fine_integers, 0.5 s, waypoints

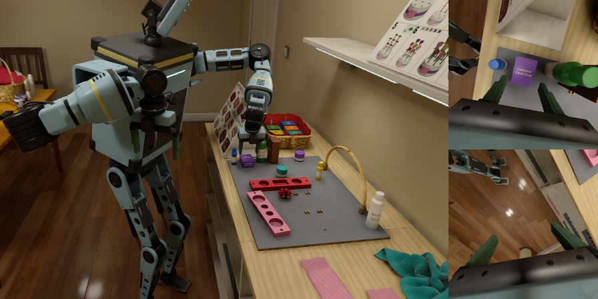R 297 -364 1140, 0 0 -100, 99 17 0, 110. L 368 209 910, -15 21 -96, 82 58 0, 65. Base. Camera 831 -1059 1576, -38 82 -44, 90 43 3
29736,-36408,114038,-20282,-23992,-38,11000,36770,20919,90993,-13336,-25745,-1753,6466,0,0,0

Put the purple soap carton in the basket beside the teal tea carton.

29726,-36403,114005,-20278,-23987,-24,11000,36695,20902,86893,-13331,-25769,-1748,6466,6,-9,1
